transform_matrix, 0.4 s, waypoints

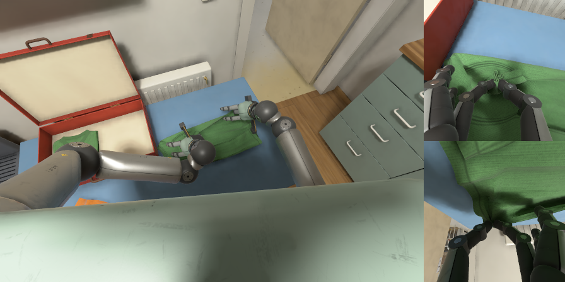R 608 -173 56, 62 19 -76, -28 96 1, 0, tips 0 -13 145, 23 77 145, 0 5 147, -23 78 145. L 473 68 44, 57 28 -77, 44 -90 0, 1, tips 0 15 145, 23 -77 145, 0 -3 147, -23 -77 145. Base. Head -5 64. Camera 116 -6 760, 44 -4 -90, -8 -100 0
right matrix: -0.736 -0.276 0.618 0.608 -0.204 0.961 0.185 -0.173 -0.645 0.010 -0.764 0.056; gripper: 0.000; thumb: 0.000 -0.013 0.145; index: 0.023 0.077 0.145; middle: 0.000 0.005 0.147; ring: -0.023 0.078 0.145
left matrix: 0.690 0.441 0.574 0.473 0.339 -0.898 0.282 0.068 0.640 0.000 -0.769 0.044; gripper: 0.001; thumb: 0.000 0.015 0.145; index: 0.023 -0.077 0.145; middle: 0.000 -0.003 0.147; ring: -0.023 -0.077 0.145
base: 0.000 0.000 0.000
head: -0.083 1.115

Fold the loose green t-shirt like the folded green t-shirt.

right matrix: -0.719 -0.276 0.638 0.593 -0.200 0.961 0.190 -0.180 -0.666 0.009 -0.746 0.054; thumb: 0.000 -0.002 0.141; index: 0.023 0.078 0.145; middle: 0.000 -0.012 0.138
left matrix: 0.690 0.442 0.574 0.471 0.339 -0.897 0.283 0.066 0.639 0.000 -0.769 0.041; gripper: 0.000; thumb: 0.000 0.003 0.140; middle: 0.000 0.015 0.137; ring: -0.023 -0.078 0.145
